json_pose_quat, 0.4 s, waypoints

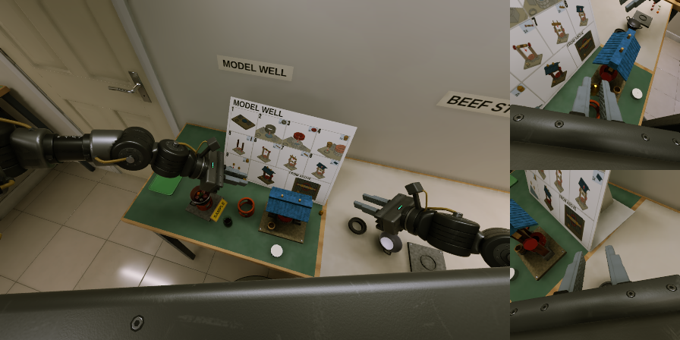R 373 -343 140, 67 43 -60, 54 -84 0, 31. L 438 18 190, 2 -83 -56, -100 -2 0, 14. Base. Camera 121 -4 707, 56 -3 -83, -5 -100 0
{"right": {"position": [0.373, -0.343, 0.140], "rotation": [0.126, -0.859, -0.253, -0.427], "gripper": 0.031}, "left": {"position": [0.438, 0.018, 0.190], "rotation": [0.328, 0.629, -0.620, 0.335], "gripper": 0.014}, "base": [0.000, 0.000, 0.000]}

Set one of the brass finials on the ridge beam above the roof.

{"left": {"position": [0.401, -0.071, 0.205], "rotation": [0.344, 0.597, -0.652, 0.317], "gripper": 0.001}}
